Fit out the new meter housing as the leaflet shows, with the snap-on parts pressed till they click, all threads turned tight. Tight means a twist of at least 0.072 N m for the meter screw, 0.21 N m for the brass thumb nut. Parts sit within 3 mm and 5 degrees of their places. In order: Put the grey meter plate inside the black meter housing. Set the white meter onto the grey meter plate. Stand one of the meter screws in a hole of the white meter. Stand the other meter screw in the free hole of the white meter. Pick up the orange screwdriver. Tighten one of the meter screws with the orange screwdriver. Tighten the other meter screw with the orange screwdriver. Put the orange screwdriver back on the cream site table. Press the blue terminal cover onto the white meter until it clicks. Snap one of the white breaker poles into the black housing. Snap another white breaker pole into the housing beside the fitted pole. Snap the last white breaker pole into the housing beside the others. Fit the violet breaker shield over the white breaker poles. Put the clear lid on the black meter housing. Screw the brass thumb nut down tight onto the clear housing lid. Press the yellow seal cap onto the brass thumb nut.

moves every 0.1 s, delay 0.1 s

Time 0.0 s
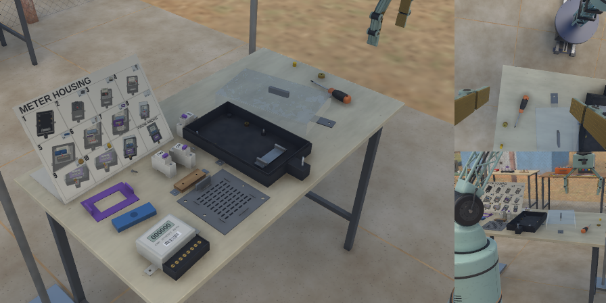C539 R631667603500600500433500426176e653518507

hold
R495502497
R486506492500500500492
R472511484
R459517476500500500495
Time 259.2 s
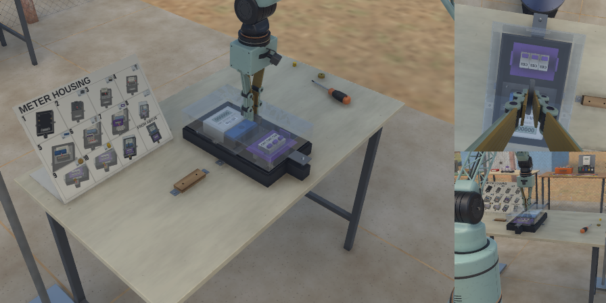C539 R522709554500600500433500426011e585542497

R500511500
R500510500
R500505500
hold
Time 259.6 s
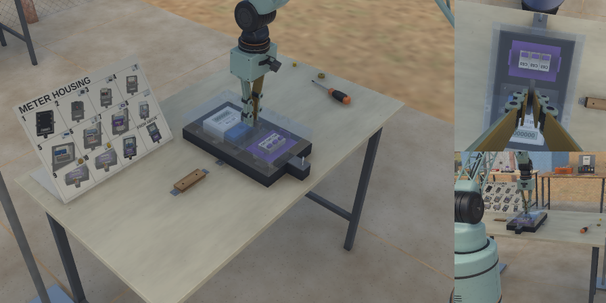C539 R522713554500600500433500426011e583544498

R500500500
hold
R500501500500501500515
hold
hold
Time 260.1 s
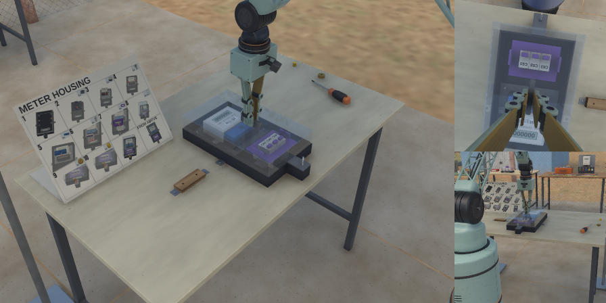C539 R522713554500600500432500426011e583544498

R500501500500500500500
hold
hold
hold
hold
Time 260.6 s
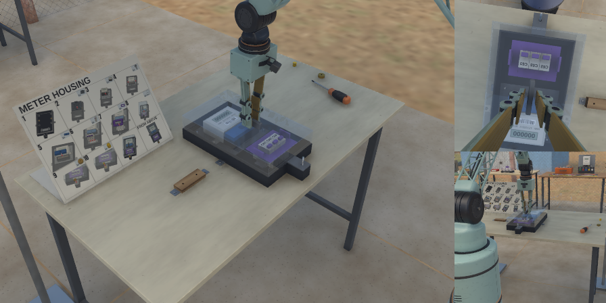C539 R522713554500600500432500426026e583544499

R500489500
R501478501
R506469509500497500500
R513470520500493500503
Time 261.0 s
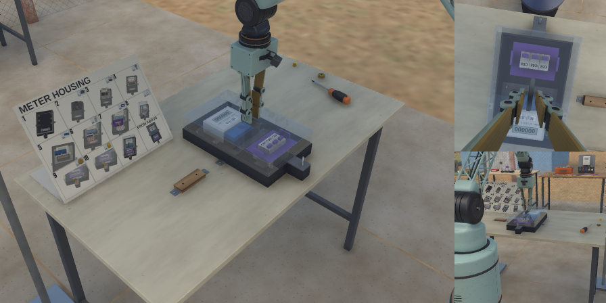C539 R523705556500600501434500425026e587540497

R524481536499488500500
R533495549499484500505
R537506557500482499500
R538506558500482499500
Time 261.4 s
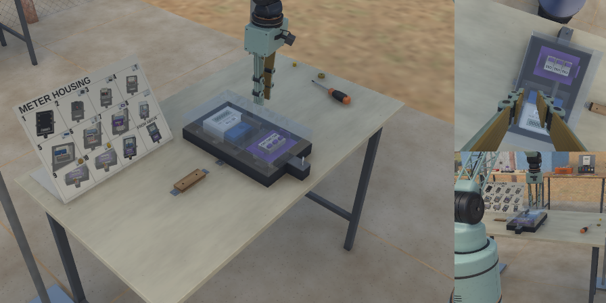C539 R535701574500600499451499413031e595541506

R539503558501482500500
R539505559501482500504
R538505557502481500500
R537505557502481499500
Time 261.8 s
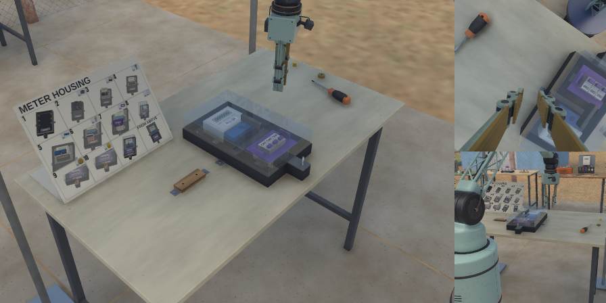C539 R551702598499600498476498403035e604548520

R538505557502482499500
R538504558502482500504
R539505558502482500500
R538504557502482500500
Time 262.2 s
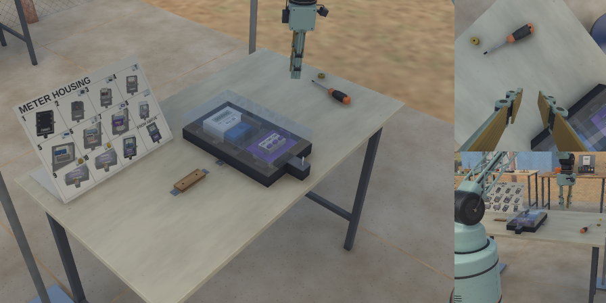C539 R565704619499600498500498400039e611555531

R537505557502481499500
R538505557503481499504
R537506558503482500500
R537506557502482500500
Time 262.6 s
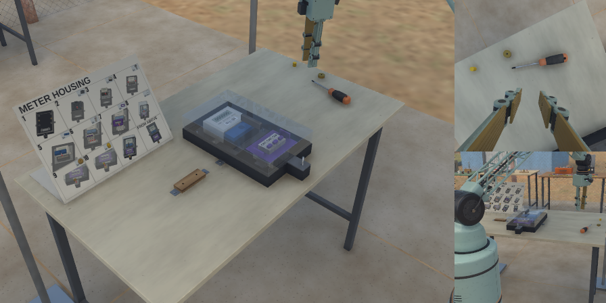C539 R583705646500600498530499405043e622571547

R535511554502483500500
R531518548502485500500
R524526537503489500500
R515532525503492500503
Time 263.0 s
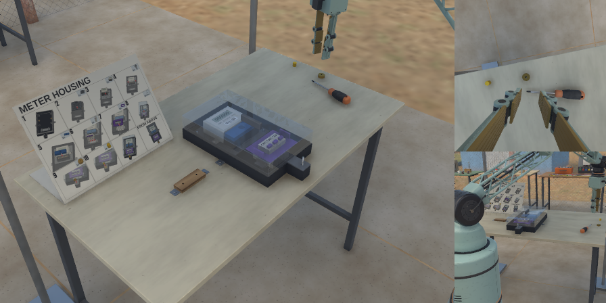C539 R596712665499600498550498414043e630590560

R508535514
R504536508502498499500
R501533503
R499526501
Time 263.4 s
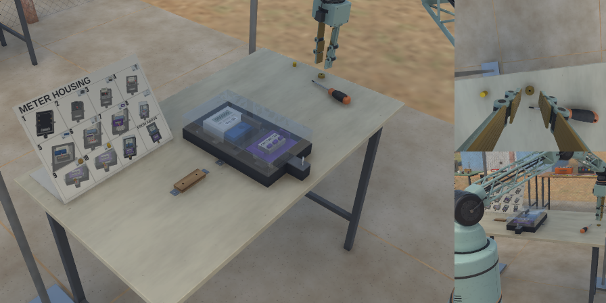C539 R599725669500600498554499416043e630598564

R499515500
hold
R500499500
hold
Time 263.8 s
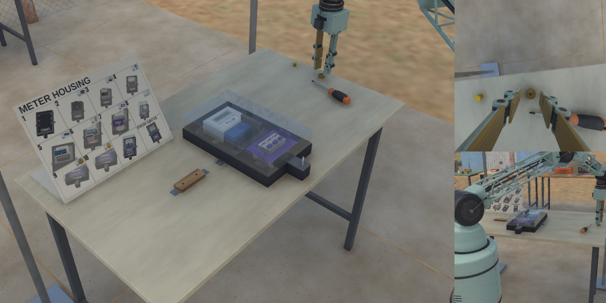C539 R599730669500600500554500416046e630602564

hold
hold
R500505499
R500511499
R500514500
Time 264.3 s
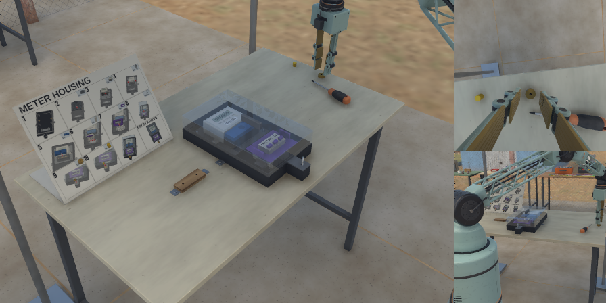C539 R599731669500600500554500416046e630602565

R499512501
R499507500
hold
hold
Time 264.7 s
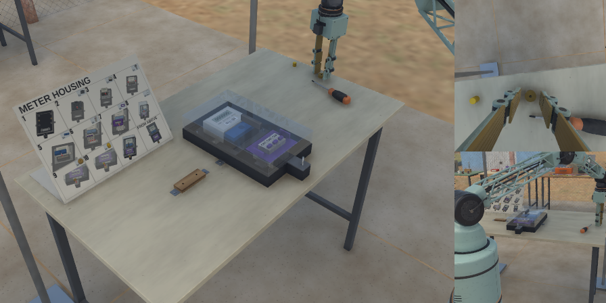C539 R598735669500600500554500416046e629604565

R500499500500500500460
R500500500500500500460
R500500500500500500460
hold
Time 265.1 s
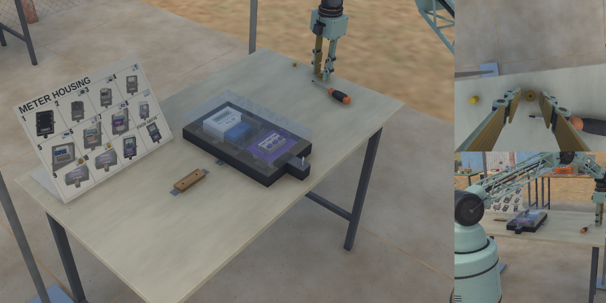C539 R598735669500600500554500416043e629604565

R500500500500500500463
hold
hold
hold
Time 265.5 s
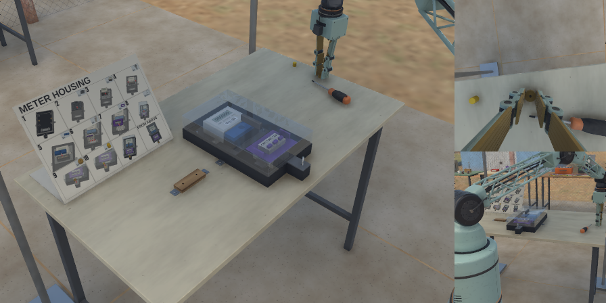C539 R598735669500600500554500416026e629604565

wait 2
R500490500
R500478500
R500463498500499500500
R499456495500498500500
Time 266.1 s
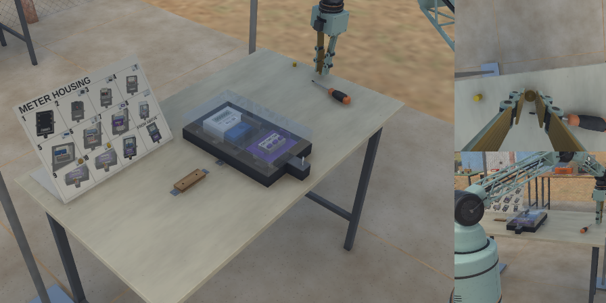C539 R598727669500600501554501416026e630598563

R497455487500496500500
R495458479499494500500
R491465466499490499500
R488472454498486499500
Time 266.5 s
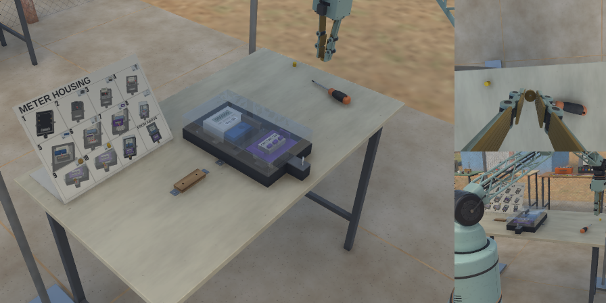C539 R596710660499600501562502422026e630580555

R485483442499482499500
R484492436498480499500
R482498433498480499500
R483499433497480499500
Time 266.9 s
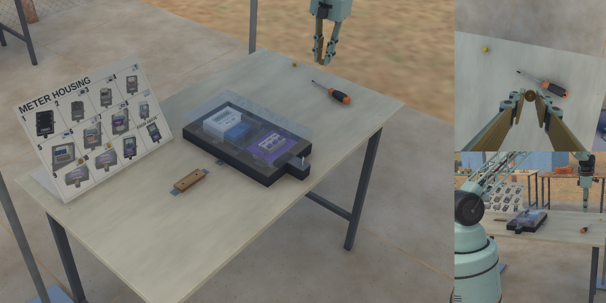C539 R589705635500600503581502441026e626557539

R483500433497479499500
R483500434497479500500
R483500434497479500500
R483500434497479499500
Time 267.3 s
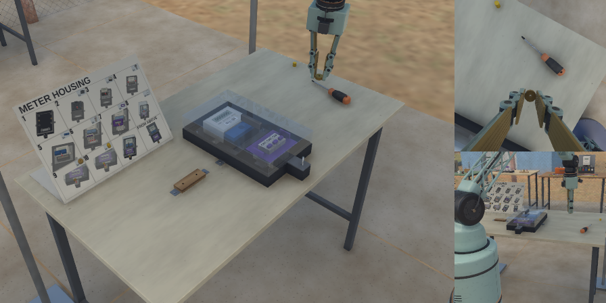C539 R582705607499600503595502468026e621542525

R483500433497480499500
R483500433497480499500
R483500434497479500500
R482501434497479500500
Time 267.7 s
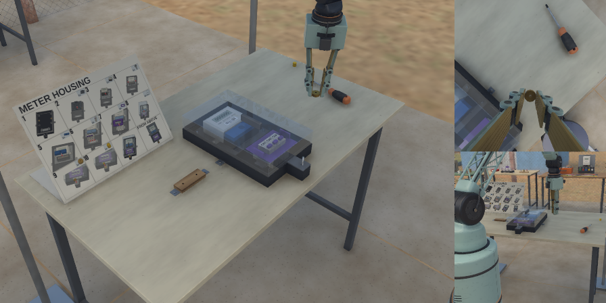C539 R575705579500600503600500498026e616532510

R482501434497479500500
R482500434498479500500
R483500434497479499500
R483500433497480499500
